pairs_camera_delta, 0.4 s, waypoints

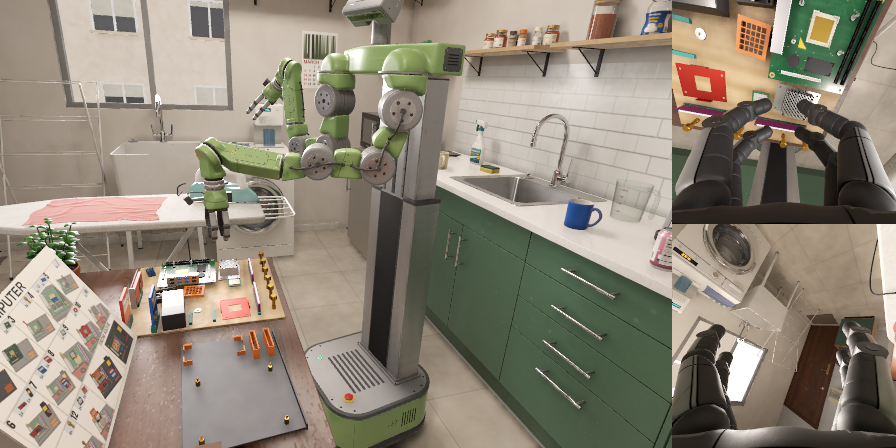R -330 -516 1770, -59 37 72, -41 63 -66, 126, tips 18 -74 147, 18 74 147, -18 74 147, -18 -74 147. L -366 34 1246, -3 94 33, -46 -31 83, 27, tips 18 22 147, 18 -21 147, -18 -21 147, -18 21 147. Base. Camera 1381, 4 -94 -34

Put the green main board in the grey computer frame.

R: position x=-1 y=+0 z=+1 rotation rx=+0.1 ry=+0.4 rz=-0.2 thumb thumb_x=+0 thumb_y=+0 thumb_z=+0 index index_x=+0 index_y=+0 index_z=+0 middle middle_x=+0 middle_y=+0 middle_z=+0 ring ring_x=+0 ring_y=+0 ring_z=+0 | L: position x=-31 y=+46 z=+58 rotation rx=+0.1 ry=-0.2 rz=+0.8 grip=+1 thumb thumb_x=+0 thumb_y=+0 thumb_z=+1 index index_x=+0 index_y=-2 index_z=+0 middle middle_x=+0 middle_y=-2 middle_z=+0 ring ring_x=+0 ring_y=+2 ring_z=+0 | base forward=+0 left=+0 turn_left=+0.0
